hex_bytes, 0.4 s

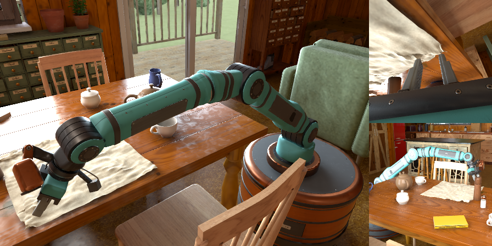R -360 519 496, -57 82 -8, 17 2 -98, 32. Camera 1331, 0 49 87, 100 0 0

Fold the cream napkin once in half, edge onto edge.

7CD82C8468117A885DB58
